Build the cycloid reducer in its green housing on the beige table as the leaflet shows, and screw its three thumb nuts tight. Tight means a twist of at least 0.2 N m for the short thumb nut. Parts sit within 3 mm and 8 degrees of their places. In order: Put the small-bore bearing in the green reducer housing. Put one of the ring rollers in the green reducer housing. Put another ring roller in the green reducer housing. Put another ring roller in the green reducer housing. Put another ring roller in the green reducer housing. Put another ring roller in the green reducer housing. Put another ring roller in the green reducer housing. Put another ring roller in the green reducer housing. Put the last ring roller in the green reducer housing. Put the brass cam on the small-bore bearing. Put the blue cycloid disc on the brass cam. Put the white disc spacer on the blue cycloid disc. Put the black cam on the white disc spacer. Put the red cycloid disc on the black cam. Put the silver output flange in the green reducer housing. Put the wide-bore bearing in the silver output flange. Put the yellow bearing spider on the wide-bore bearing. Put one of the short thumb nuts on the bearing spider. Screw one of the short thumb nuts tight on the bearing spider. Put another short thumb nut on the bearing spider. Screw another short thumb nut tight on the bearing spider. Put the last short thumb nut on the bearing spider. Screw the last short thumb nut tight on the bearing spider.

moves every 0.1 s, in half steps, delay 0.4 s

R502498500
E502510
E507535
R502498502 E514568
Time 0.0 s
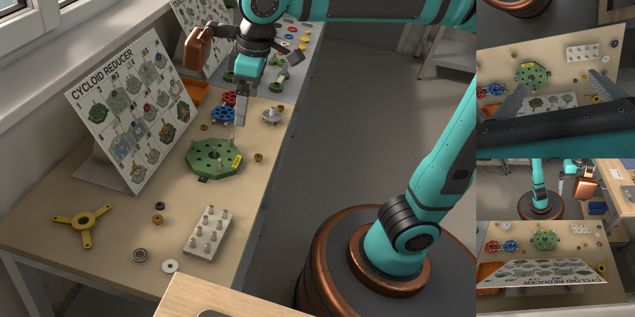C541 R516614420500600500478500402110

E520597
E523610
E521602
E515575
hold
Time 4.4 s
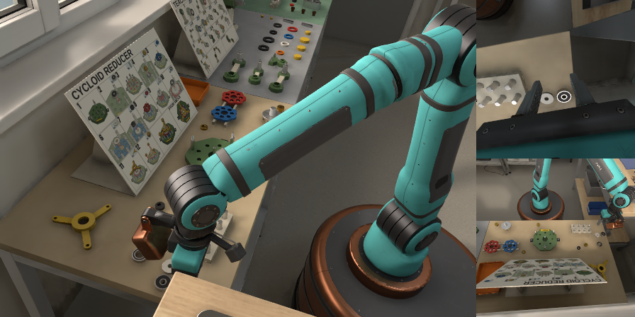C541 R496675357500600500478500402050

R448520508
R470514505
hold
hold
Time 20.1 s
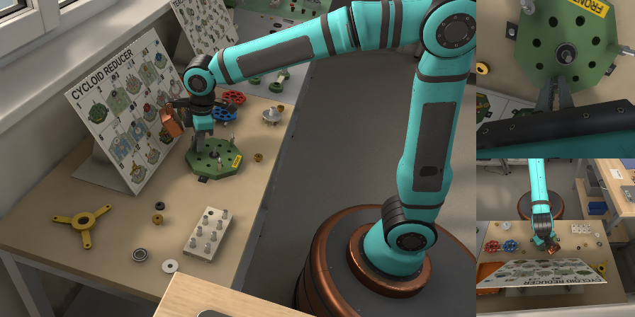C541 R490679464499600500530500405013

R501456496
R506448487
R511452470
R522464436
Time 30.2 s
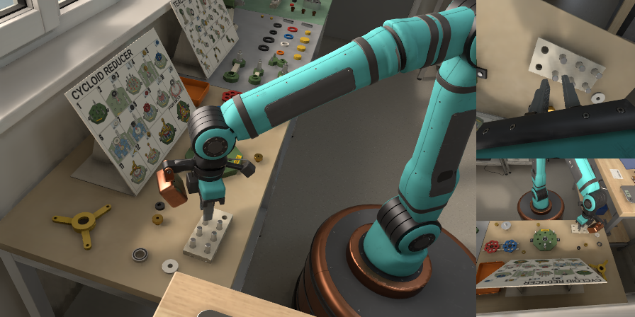C541 R499674398500600500530500405023

R503510503
hold
R502498501500500500477
hold
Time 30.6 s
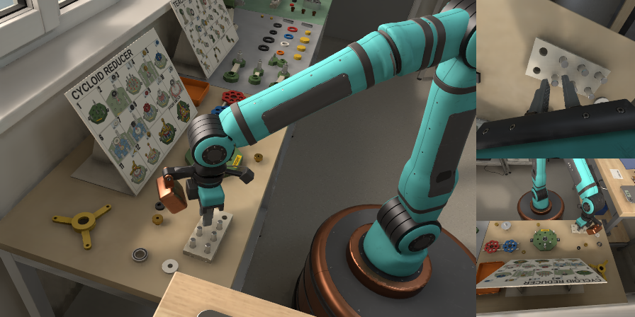C541 R499679398500600500530500405023

hold
R502498501
hold
hold
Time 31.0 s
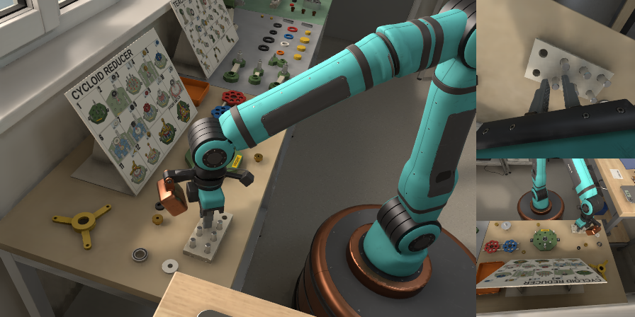C541 R499681398500600500530500405017

R502476501
R501456503
R501444517
R501450536
R501462571
R499476604
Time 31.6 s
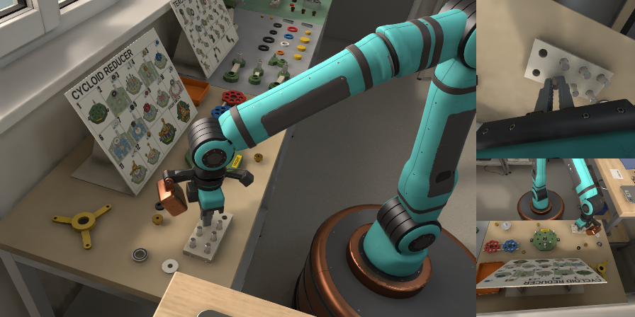C541 R499680398500600500530500405011

R499486630
R497494642
R498500646
R498506646
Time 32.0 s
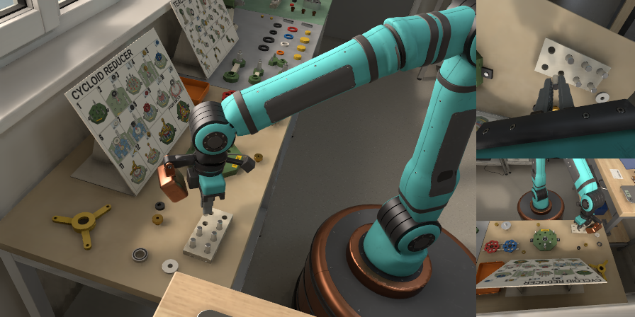C541 R499673403500600500530500405011

R499512638
R499514623
R499516596
R499516569
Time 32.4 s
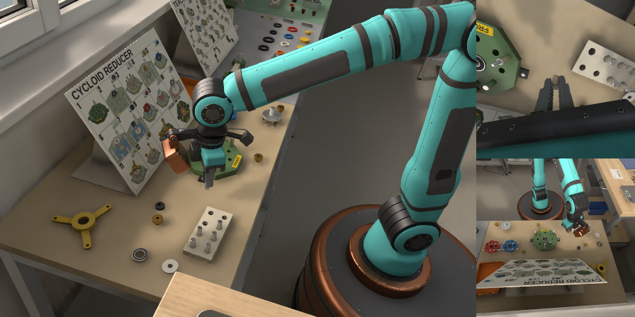C541 R499671424500600499530499405011

R500512540
hold
hold
R502500501
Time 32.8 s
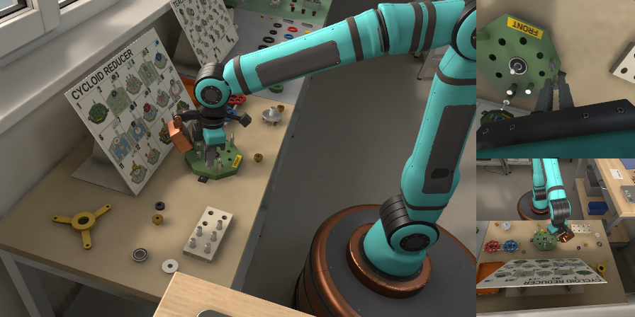C541 R498674444500600499530499405011

hold
hold
hold
hold
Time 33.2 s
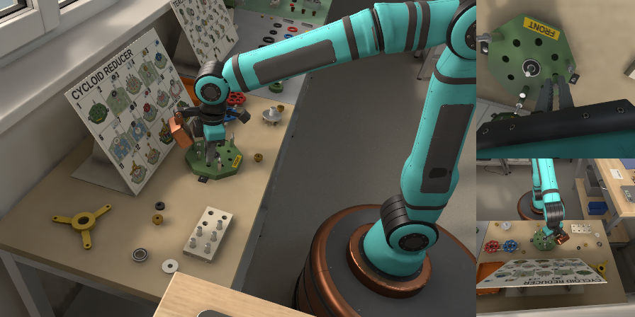C541 R498675450500600500530500405011

hold
R502500501
R502504501
R502508501
R502510501
R502512501
R502512501
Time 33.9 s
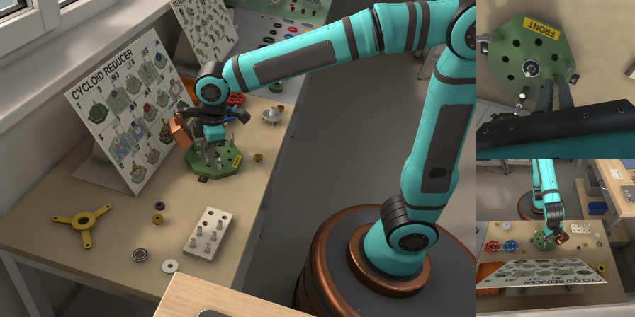C541 R498676450500600500530500405011

R500510500
R500506500
hold
hold
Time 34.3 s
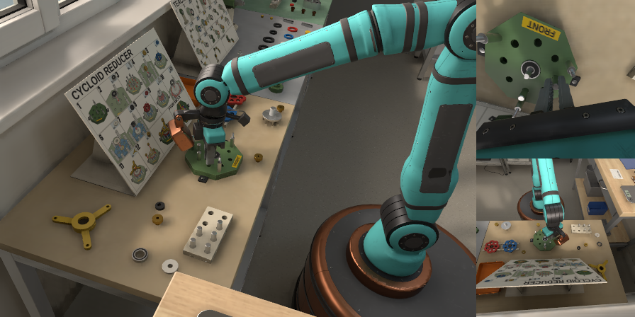C541 R498678450500600500530500405011

R502500501500500500512
hold
hold
hold
R503492499
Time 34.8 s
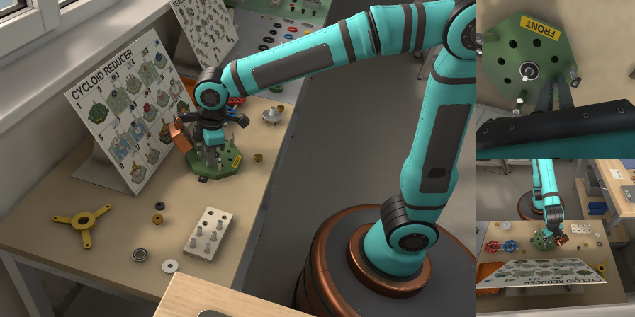C541 R498679450500600500530500405011

R502474494
R503452484500498500500
R509434457500492500500
R515430425500486500500
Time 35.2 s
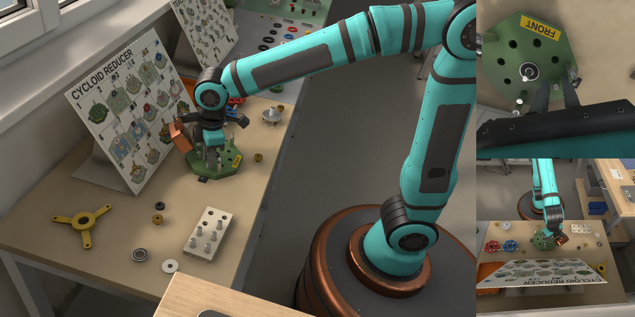C541 R498679450500600500530500405023

R521442395500478500500
R523460379499474502500
R525482368500470500500
R525498365500470500500
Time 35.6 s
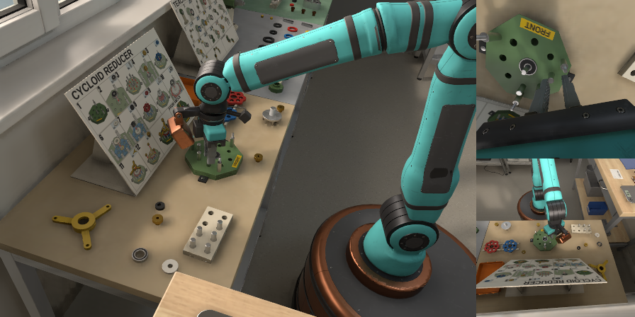C541 R499672446500600500532500405023

R526510364498470499500
R526518367498472499500
R524524377497478501500
R523528391497484501500
